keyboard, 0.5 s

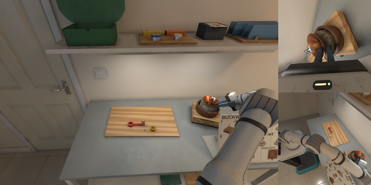R 562 607 653, -46 73 50, 50 68 -53, 14. Base. Camera 784, 0 61 79, 100 0 0

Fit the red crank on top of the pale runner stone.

> a56 r50 s19 k2 e2 l5 z10
